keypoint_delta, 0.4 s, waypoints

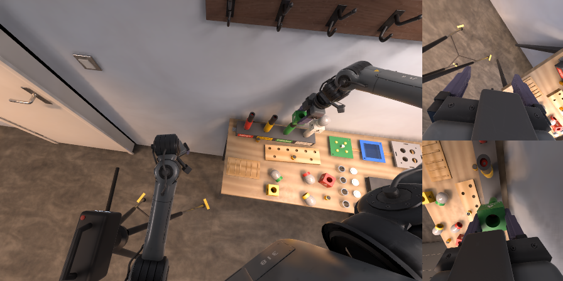R 421 736 405, -14 99 2, 12 0 99, 51. L -150 726 206, -6 99 10, 85 0 53, 94. Base. Camera 967, 0 93 36, 100 0 0

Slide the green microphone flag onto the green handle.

R500533500501500504500500495 L500500500 B500500500
